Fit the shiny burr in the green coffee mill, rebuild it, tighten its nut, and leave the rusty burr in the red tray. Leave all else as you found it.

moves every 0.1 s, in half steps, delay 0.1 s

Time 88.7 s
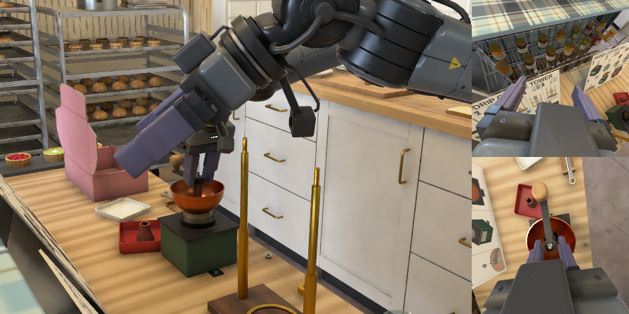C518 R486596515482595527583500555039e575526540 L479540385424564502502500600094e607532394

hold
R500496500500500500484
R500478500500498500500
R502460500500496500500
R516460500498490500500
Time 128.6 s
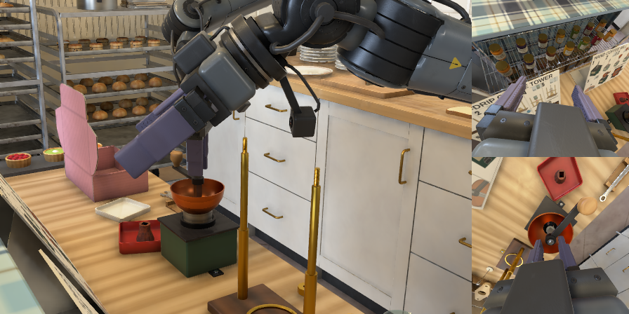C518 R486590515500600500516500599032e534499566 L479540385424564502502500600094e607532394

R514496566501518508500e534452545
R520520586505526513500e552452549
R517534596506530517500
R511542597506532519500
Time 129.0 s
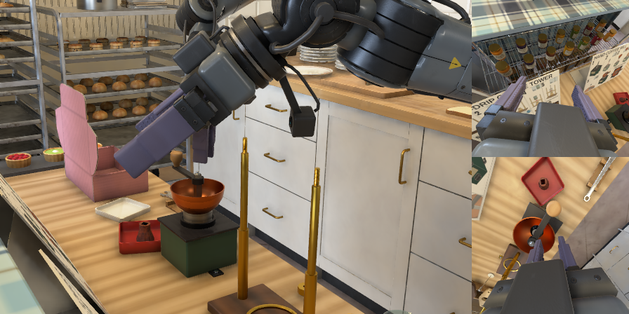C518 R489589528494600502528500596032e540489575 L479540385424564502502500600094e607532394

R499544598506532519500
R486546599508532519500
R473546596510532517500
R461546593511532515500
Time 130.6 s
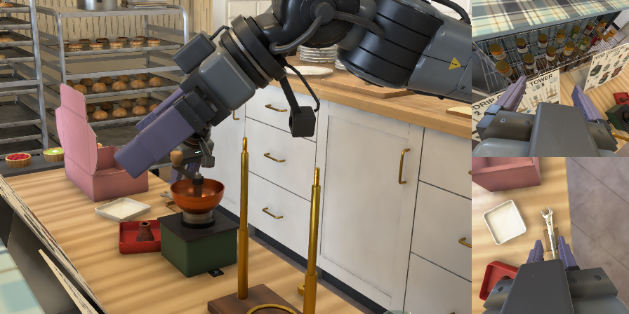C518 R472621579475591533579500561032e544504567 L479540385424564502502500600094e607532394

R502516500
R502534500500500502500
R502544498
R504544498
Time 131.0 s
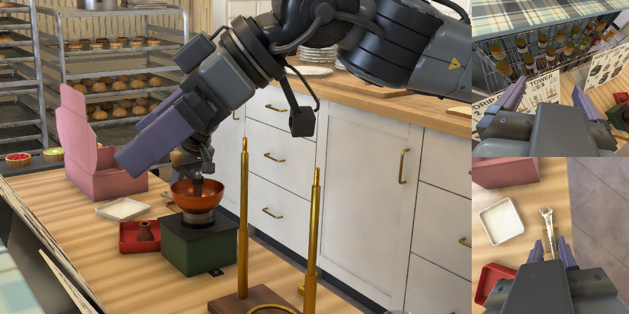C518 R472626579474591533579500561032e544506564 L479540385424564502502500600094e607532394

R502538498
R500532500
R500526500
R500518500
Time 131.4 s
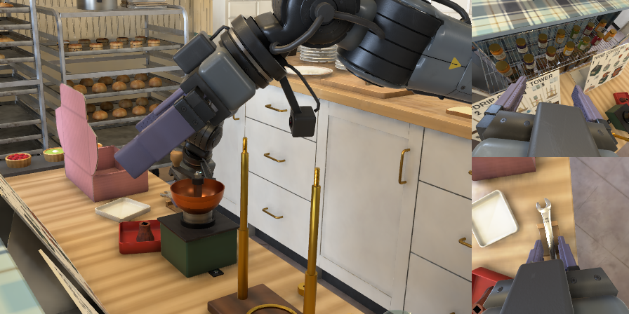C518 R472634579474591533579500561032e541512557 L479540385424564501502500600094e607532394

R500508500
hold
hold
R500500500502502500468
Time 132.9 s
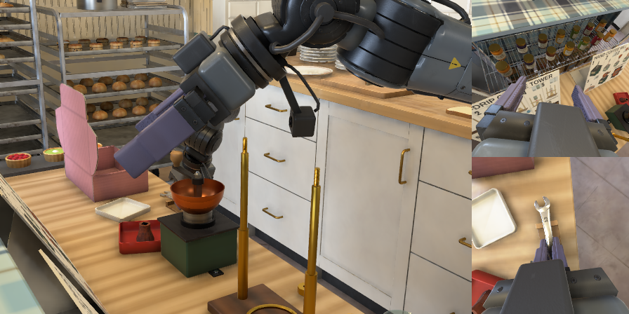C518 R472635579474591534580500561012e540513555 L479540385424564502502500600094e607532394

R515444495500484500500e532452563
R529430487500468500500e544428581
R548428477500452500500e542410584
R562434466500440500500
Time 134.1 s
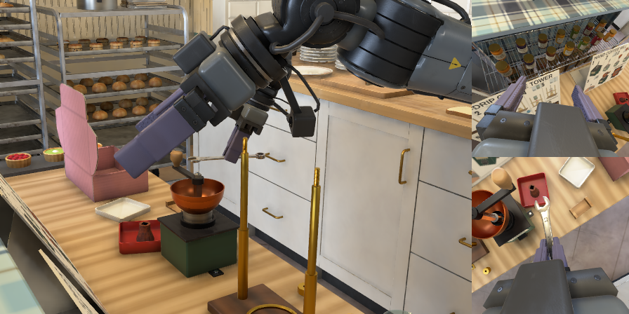C518 R502596551459591490476499597012e549465586 L479540385424564502502500600094e607532394

R514460417500446500500
R511476427500460502500
R509498449500476500500
R504516474500488500500
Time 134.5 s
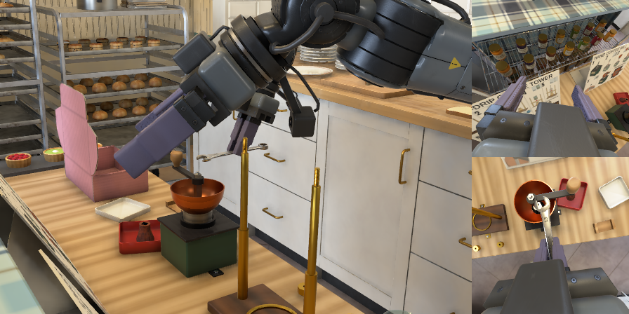C518 R505588534465591476443499582012e546459586 L479540385424564502502500600094e607532394

R501516490
hold
R498500502500500500500
hold
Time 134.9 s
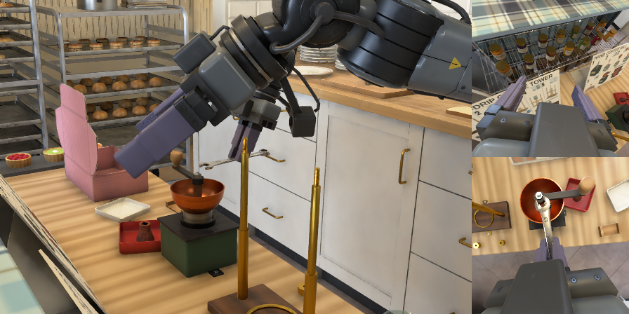C518 R505591532466591475440500580012e547463586 L479540385424564502502500600094e607532394

hold
hold
R502506498
R502514496
R501516494
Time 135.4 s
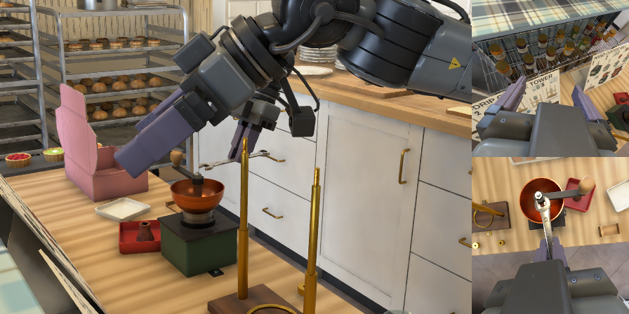C518 R505592532466591475440500580012e548464586 L479540385424564502502500600094e607532394

R499514492
R495508491
R493502491
R492498495
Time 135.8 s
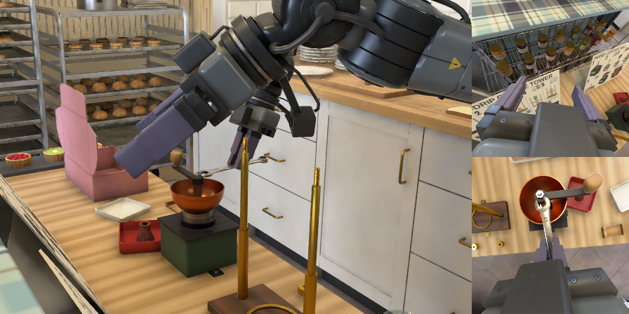C518 R504594530466591475440499580012e549468585 L479540385424564502502500600094e607532394

R492498497498498500500
R491500493
R493500489
hold
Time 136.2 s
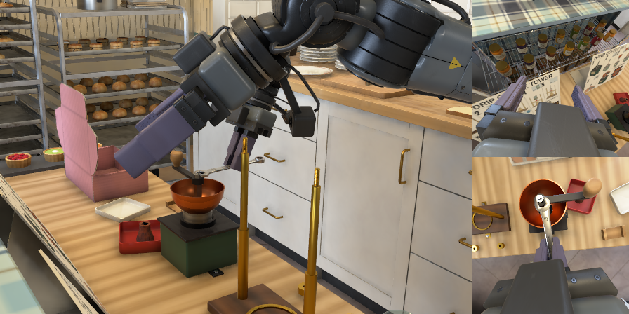C518 R503594529466590475440500580012e549469585 L479540385424564502502500600094e607532394

hold
hold
R498500496
R497500494500502500500
R503500488500514500500
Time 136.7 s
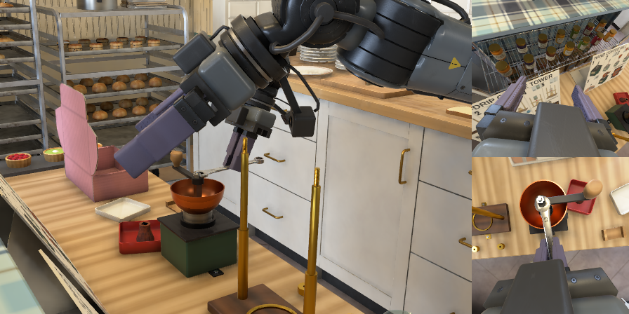C518 R502594529466591475440500580012e549469585 L479540385424564502502500600094e607532394

R512498483500526500500
R512500479498532500500
R512500477498534500500
R510500475498536500500
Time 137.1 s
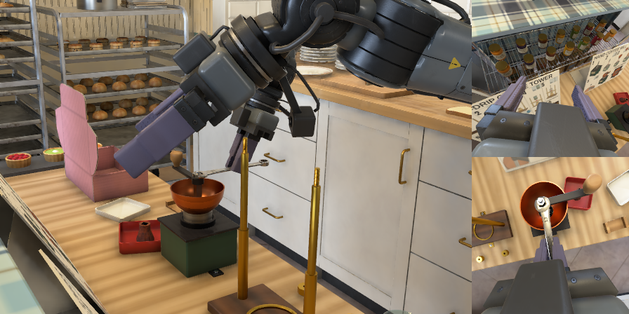C518 R504594525462591481454500589012e550472585 L479540385424564502502500600094e607532394

R510500475498536500500
R508500475498534502500
R507500473498536502500
R505500472498536500500
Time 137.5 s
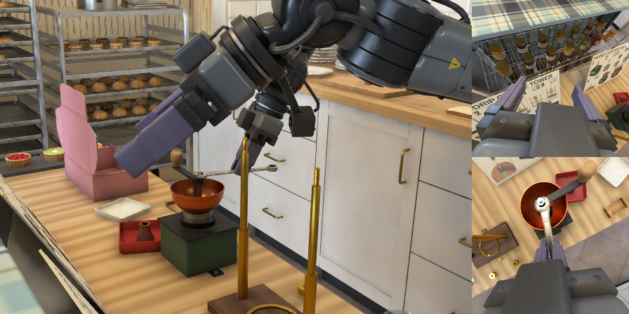C518 R506594521459591491478500598012e553479583 L479540385424564502502500600094e607532394

R503500472498536500500
R501500472498536500500
R499500472498534500500e510544477
R500500482498524500500
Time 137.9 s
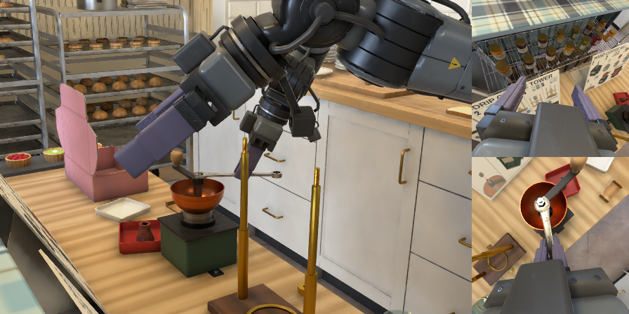C518 R507594515458591502504499600012e557488579 L479540385424564502502500600094e607532394

R499500490
hold
hold
R498500484498518500500
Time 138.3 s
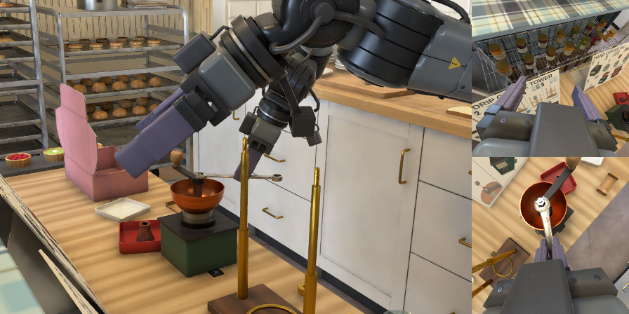C518 R507594513458591506513499599012e558491578 L479540385424564502502500600094e607531394

R495502473498532500500
R493502469498540502500
R491502471498540502500
R489500471496538502500
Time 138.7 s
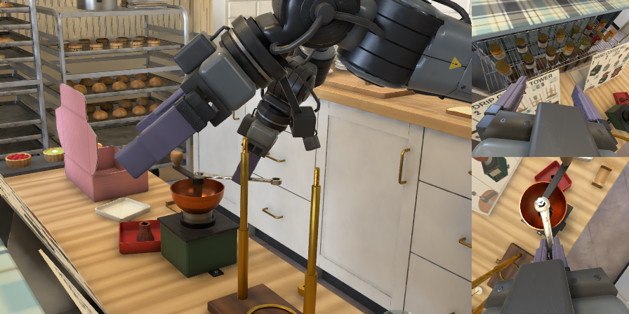C518 R506594510460590513530499596013e559499573 L479540385424564502502500600094e607531394

R487500473496538502500
R485502472498540500500
R483500472498538500500
R486500479496526502500
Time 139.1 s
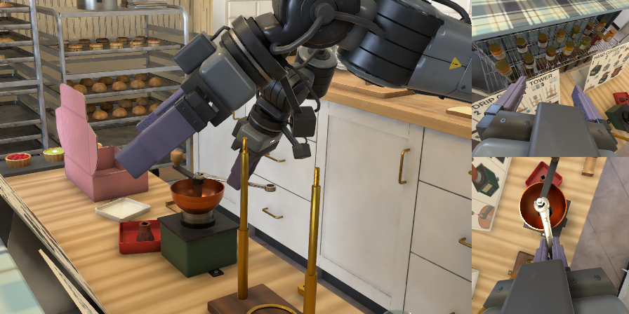C518 R504594505464590523553499585013e558508565 L479540385424564502502500600094e607531394

hold
hold
R495500493498506502500
hold
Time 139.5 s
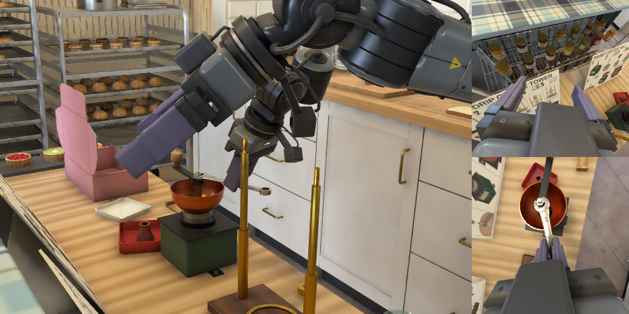C518 R503594504466591526560499580013e557510563 L479540385424564502502500600094e607531394

hold
R498500500498496502500
R503498506498486502500
R503486506498488502500
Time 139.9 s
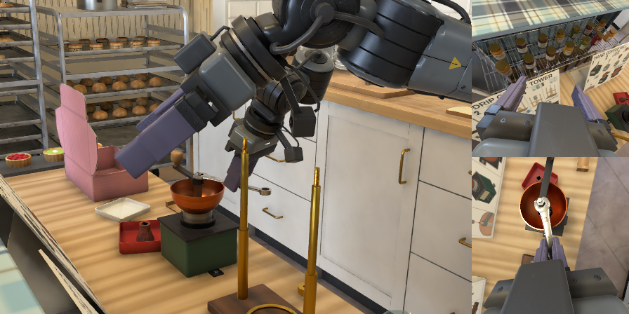C518 R503594504466591525559500581012e557510563 L479540385424564502502500600094e607532394

R499470506500492500500
R491468513500482500500
R484474523500466500500e549470529
R481484532502450500500
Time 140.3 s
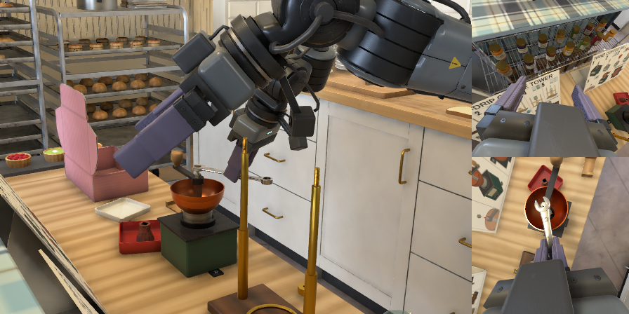C518 R503589505463591520549501587012e561506568 L478540385423564502502500600094e607531394

R474490538502438502500
R476496538500432500500
R478500538500430500500
R478502536500430500500
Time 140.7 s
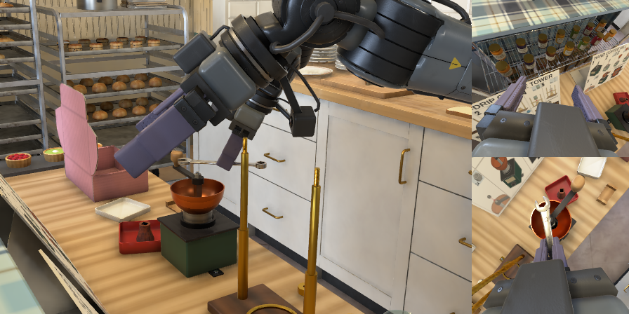C518 R498587513457590503507500600012e567494577 L479540385424564502502500600094e606532394

R480504536500430498500
R480504538500430498500
R480504538500430500500
R480504536500430500500
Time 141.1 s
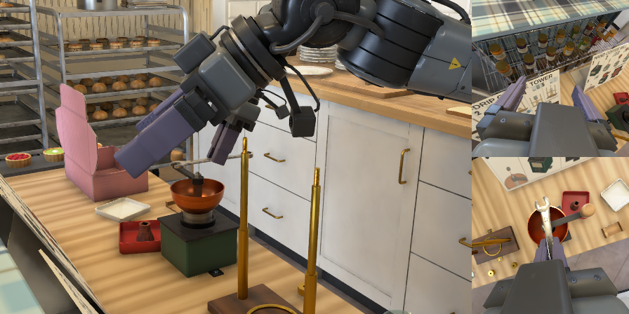C518 R494587521462591481455500589012e556477584 L479540385424564502502500600094e606532394

R482504536500430500500
R482506540500430500500
R484506541500430500500
R484506539500434500500
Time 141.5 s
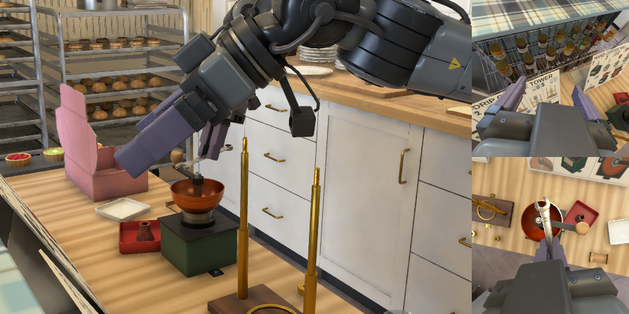C518 R490589530477591464415500553012e550473585 L479540385424564502502500600094e607532394

R484506537500440500500
R485506535500454500500
R487506533500470500500
R492504521502484500500
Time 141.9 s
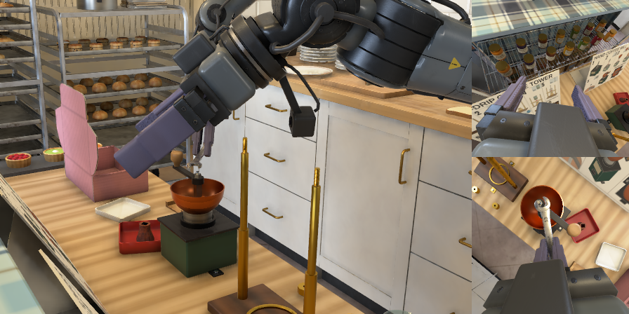C518 R486590538495590457401500512012e545478582 L479540385424564501502500600094e607532394

hold
hold
hold
hold
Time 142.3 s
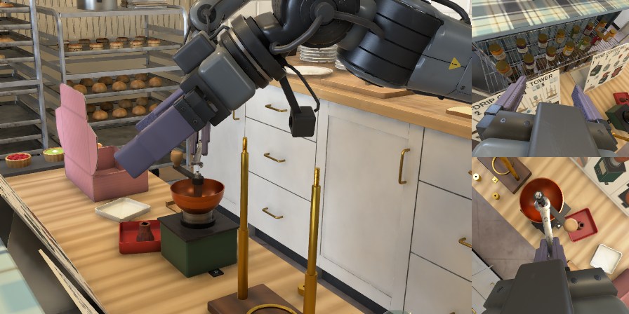C518 R485590541498591458400500505012e544480581 L479540385424564502502500600094e607532394

R502508500
R504516498
R504518496498500500500
R505514494
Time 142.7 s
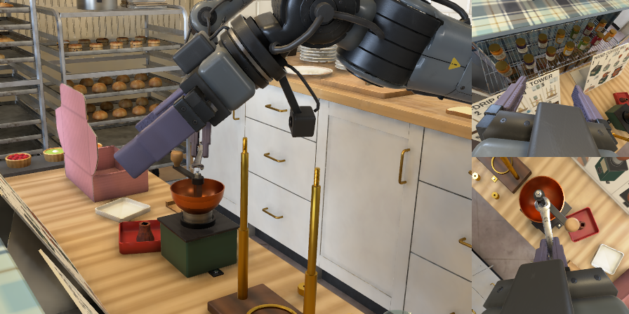C518 R486592540498591458400500505012e544481580 L479540385424564502502500600094e606532394

R503506492
R501502490
R497500492
R497500492
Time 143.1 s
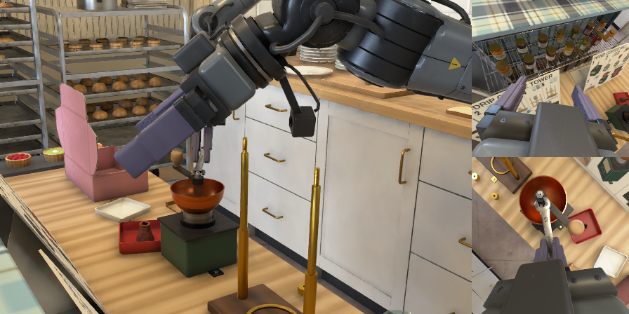C518 R486594539498590457400500505012e544483580 L479540385424564502502500600094e607532394

R499500490
R503500490
hold
hold
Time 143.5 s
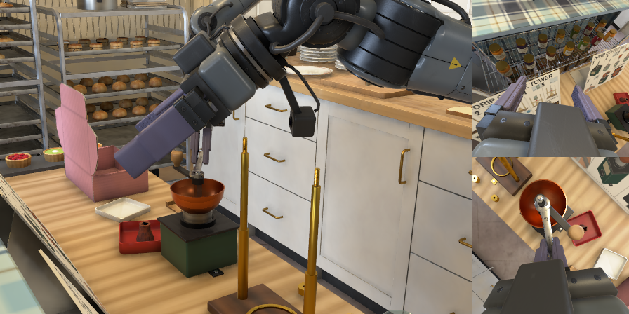C518 R486594537498590457400500505012e544484579 L479540385424564502502500600094e607532394

hold
R500500496
R503500494
R511500495500512500500
R520500498500526500500
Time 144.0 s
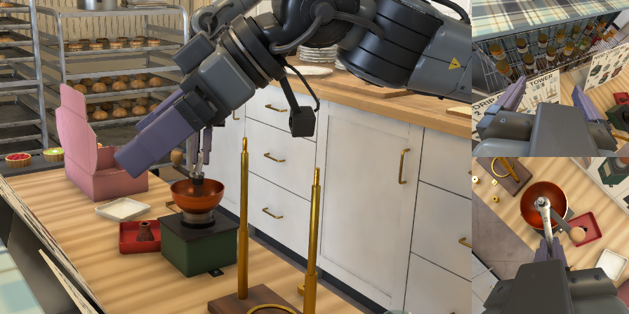C518 R486594536497590457400500506012e544484579 L479540385424564502502500600094e607532394

R524500496500532500500
R531500495500538496500
R533500493498540496500
R531502491498538496500
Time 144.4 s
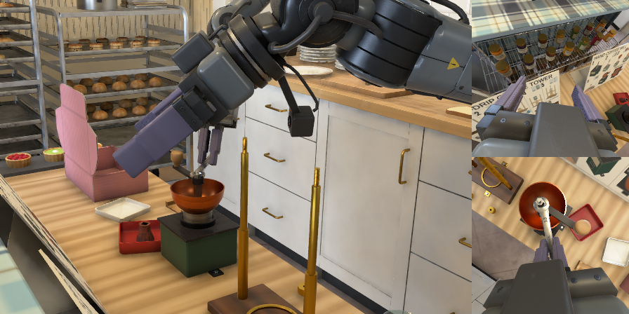C518 R490594535487591460404499527013e549479582 L478540385423564502502500600094e606532394

R525500492498526498500
R517500494498514498500
hold
hold
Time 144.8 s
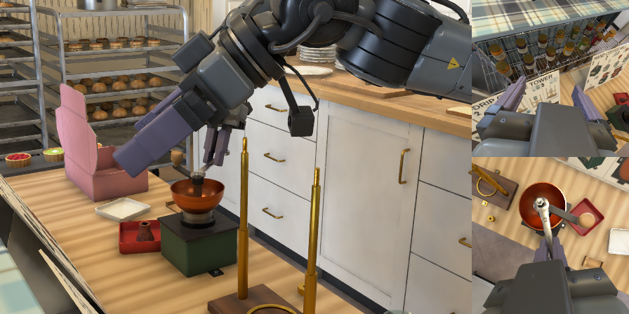C518 R492594535482590461408498538013e551475584 L478540385423564502502500600094e606532394

R502502498498494496500
R494498501498484496500
R494484501500488498500
R498466502500496500500
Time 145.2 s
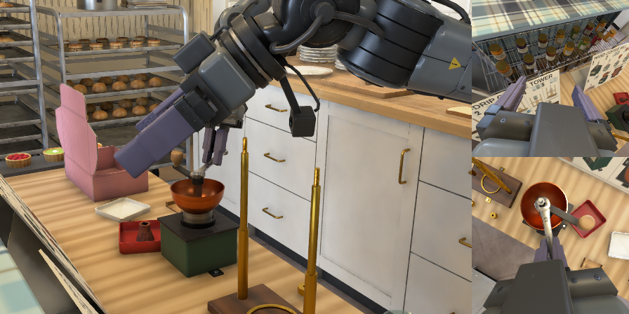C518 R492593535487590459405500532012e550477583 L479540385424564502502500600094e607532394

R497446508500512500500
R493432511500528500500
R486430519500542500500
R479444530498552500500
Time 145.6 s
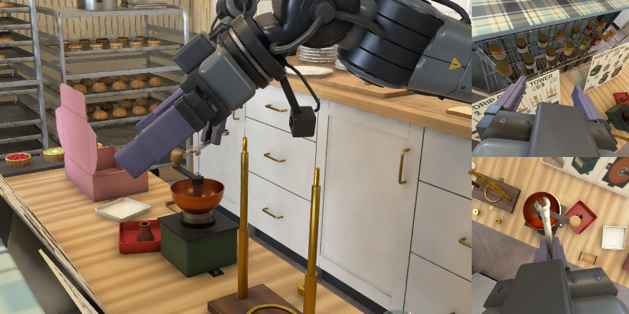C518 R491581537481591462411500545012e546462586 L479540385424564502502500600094e607532394

R473480546498558500500
R468518557498562500500
R470546559500566502500
R470560559502570500500
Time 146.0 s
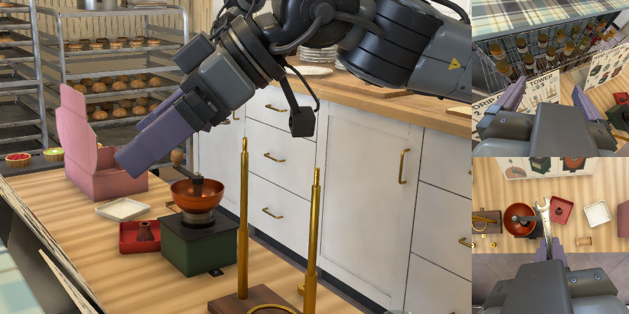C518 R485579548467591473439501579012e540449585 L479540385424564502502500600094e607532394

R472568558500572500500
R475570556500572500500
R477572554502570500500
R479572552502570500500
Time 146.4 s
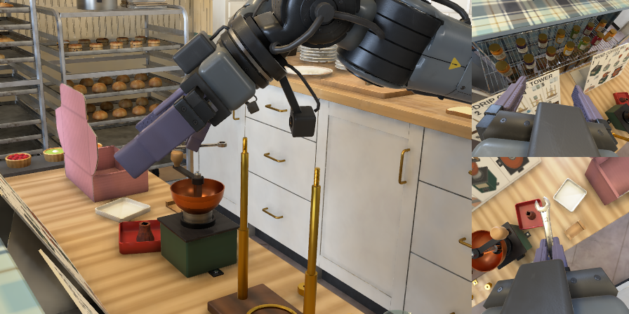C518 R479594560458591494489501599012e550469585 L479540385424564502502500600094e607532394

R481574548500572500500
R483574547500572500500
R484574545502570498500
R486576541502568498500
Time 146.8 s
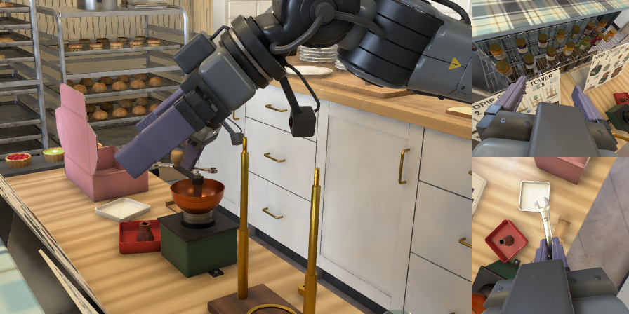C518 R475611571461591517543501590012e555492577 L479540385424564501502500600094e607532394

R489572531500560500500e474576433
R494566524500548500500
R496558518500532500500
R499552508500518500500
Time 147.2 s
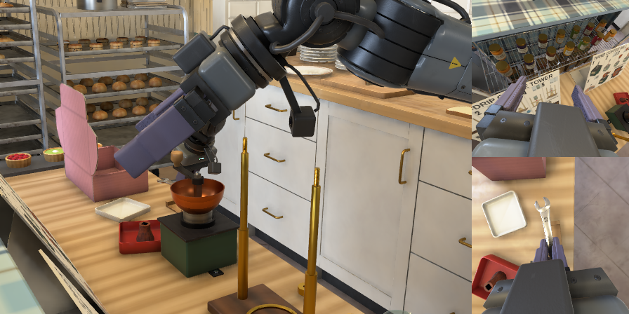C518 R473626578472591531576501565012e551510563 L479540385424564501502500600094e607532394

R500540504502508498500
R498528502
R498518500500500500500
R500514500500500502520
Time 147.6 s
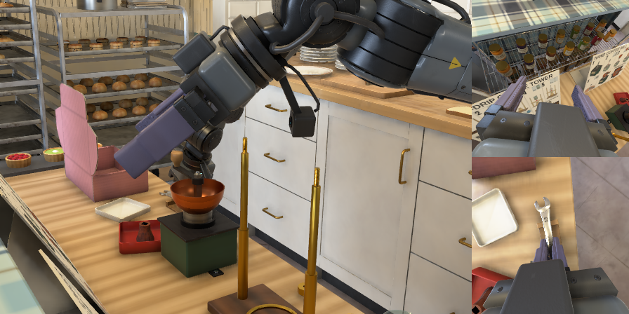C518 R472634578474591533579500561012e545516554 L479540385424564501502500600094e607532394

R502508500
R502504498
hold
hold
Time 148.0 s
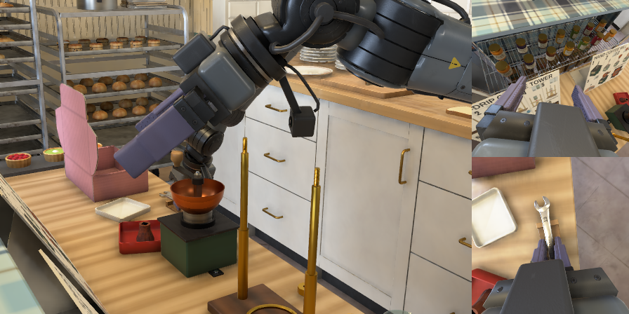C518 R472636579474590533579501561027e544517552 L479540385424564502502500600094e607532394

hold
hold
hold
R500476500500500500540
R502450498500500500540
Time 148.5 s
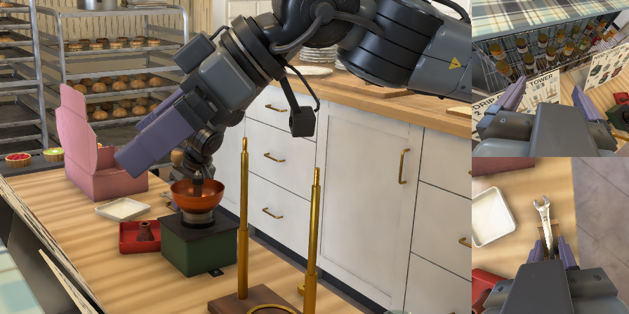C518 R472635578474591533579501561032e544517552 L479540385424564502502500600094e607532394

R510430497500500498540
R517422488500500500540e544454561
R526416478500500500540e544446561
R535414475498500500527
